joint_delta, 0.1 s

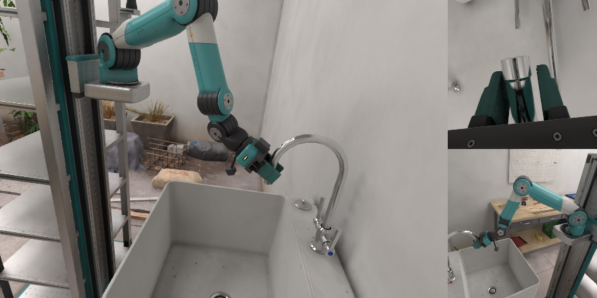R joints 31 60 106 -17 -44 -19, 765 -355 1097, 82 -26 -50, 30 95 0, 33. Torso joints 940. Camera 644 -974 1411, -3 92 -39, 99 8 10

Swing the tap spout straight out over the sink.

R502503495490503493506
